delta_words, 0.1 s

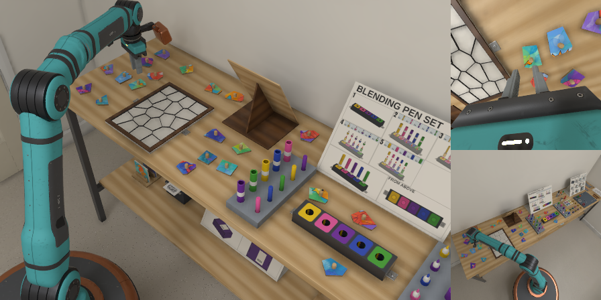R -336 1003 1481, 0 100 -1, -59 1 81, 27. Base. Camera 1092, 0 69 72, 100 1 0

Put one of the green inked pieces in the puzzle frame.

R left 6 down 26 away 13 tipaway 0 B500500500
